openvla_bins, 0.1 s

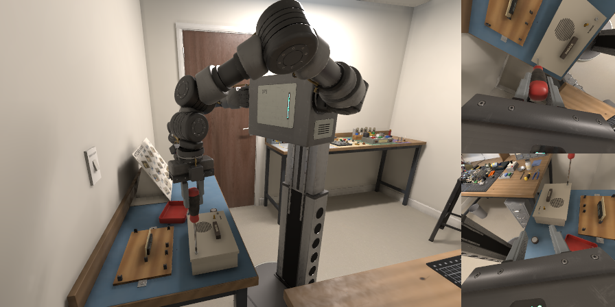R -159 74 924, 51 70 -51, -80 17 -57, 44. L -103 132 569, 0 96 28, 87 -14 47, 29. Base. Camera 518, 0 -96 -27

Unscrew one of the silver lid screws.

128 128 128 128 128 128 103 129 129 128 128 172 140 0 128 128 128
